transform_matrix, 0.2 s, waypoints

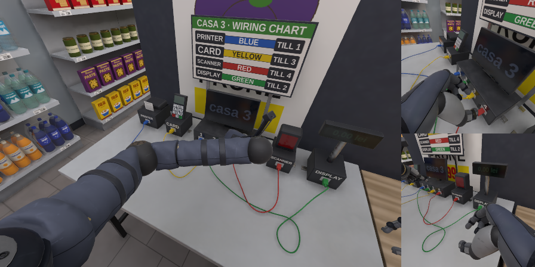R 441 -332 177, -3 65 -76, 98 17 10, 15, tips 14 26 124, 15 68 125, 7 43 74, -10 40 66, -21 39 59. L 650 75 175, 66 -18 -73, -28 -96 -1, 18, tips 15 -24 125, 15 -70 125, 6 -43 74, -10 -40 66, -21 -39 59. Base. Head 22 40. Camera 129 32 631, 71 29 -64, 38 -93 0
right matrix: -0.199 0.979 -0.034 0.441 0.739 0.173 0.651 -0.332 0.643 0.104 -0.759 0.177; gripper: 0.015; thumb: 0.014 0.026 0.124; index: 0.015 0.068 0.125; middle: 0.007 0.043 0.074; ring: -0.010 0.040 0.066; little: -0.021 0.039 0.059
left matrix: 0.701 -0.281 0.655 0.650 -0.214 -0.960 -0.182 0.075 0.680 -0.013 -0.733 0.175; gripper: 0.018; thumb: 0.015 -0.024 0.125; index: 0.015 -0.070 0.125; middle: 0.006 -0.043 0.074; ring: -0.010 -0.040 0.066; little: -0.021 -0.039 0.059
base: 0.000 0.000 0.000
head: 0.384 0.697

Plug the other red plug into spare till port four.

done
